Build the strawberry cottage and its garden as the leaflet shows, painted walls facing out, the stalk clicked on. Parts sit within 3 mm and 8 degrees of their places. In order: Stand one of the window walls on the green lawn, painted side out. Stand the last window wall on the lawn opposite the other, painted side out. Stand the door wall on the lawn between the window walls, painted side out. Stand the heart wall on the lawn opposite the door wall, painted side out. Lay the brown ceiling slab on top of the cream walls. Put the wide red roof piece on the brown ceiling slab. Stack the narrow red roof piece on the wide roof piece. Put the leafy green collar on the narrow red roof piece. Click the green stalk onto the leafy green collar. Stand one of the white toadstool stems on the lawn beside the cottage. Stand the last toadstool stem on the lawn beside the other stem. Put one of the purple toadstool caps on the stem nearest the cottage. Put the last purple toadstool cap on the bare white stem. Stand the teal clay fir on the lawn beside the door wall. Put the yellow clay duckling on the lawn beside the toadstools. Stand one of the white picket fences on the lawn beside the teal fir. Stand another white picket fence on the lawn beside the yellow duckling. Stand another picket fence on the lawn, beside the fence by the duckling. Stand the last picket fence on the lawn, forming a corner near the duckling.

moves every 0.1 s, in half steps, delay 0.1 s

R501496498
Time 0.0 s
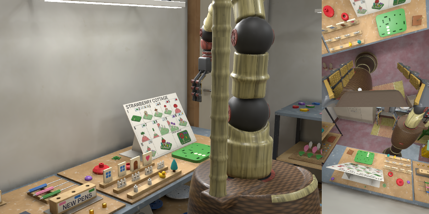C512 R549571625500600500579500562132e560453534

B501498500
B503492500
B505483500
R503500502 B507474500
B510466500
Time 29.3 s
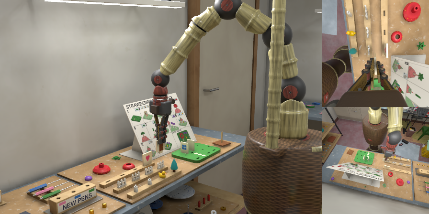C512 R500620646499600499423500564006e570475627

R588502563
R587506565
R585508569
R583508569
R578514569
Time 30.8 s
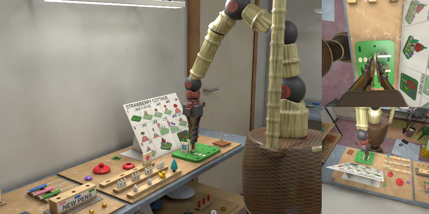C512 R537632682500600500423500564006e583476647

R498498503
R497500505
R499502502
R502504501
R503504499
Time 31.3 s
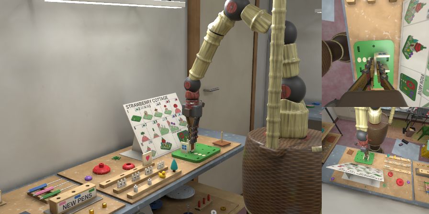C512 R537633683500600499423500564006e582476647

R503506499
R503506499
R503506499
R503506499
R503506499
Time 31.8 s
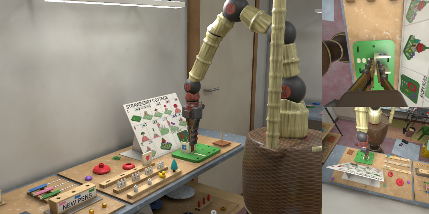C512 R537635683500600499423500564006e581478648

hold
hold
R503500499500500500511
R502498501
hold
hold
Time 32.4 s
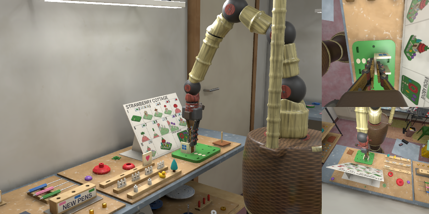C512 R537636683500600499423500564006e580478649

hold
hold
hold
hold
hold
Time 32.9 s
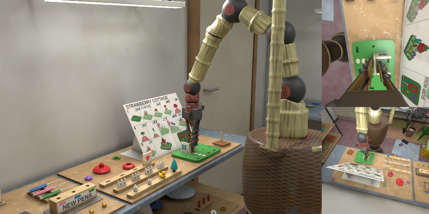C512 R537637683500600499423500564017e580479649

R503496499
hold
hold
hold
R503482499
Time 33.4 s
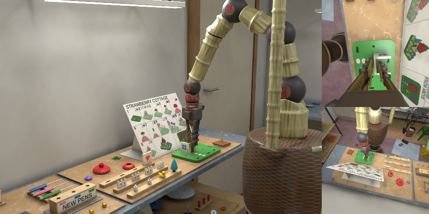C512 R537636683500600499423500564017e580478649

R501468498500500500506
R494454494
R485448487
R458446469
R435452452
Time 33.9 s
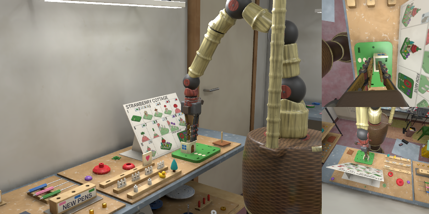C512 R535628682500600500423500564019e583474645

R417460444
R413470439
R413482439
R411490438
R409498437
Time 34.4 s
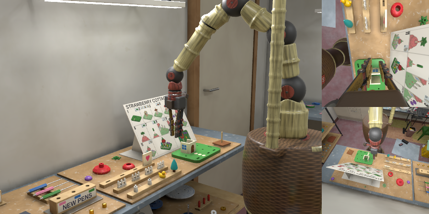C512 R513619667501600500423501564023e576473636

R411502438
R413510439
R418516442
R434526454
R454532467
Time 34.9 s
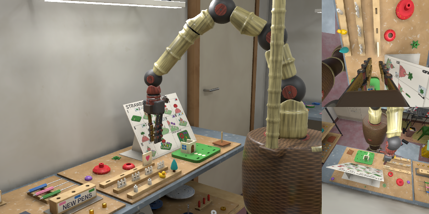C512 R489621650501600500423501564023e562480629

R478532483
R494524494
R503512499
Re486500504
hold
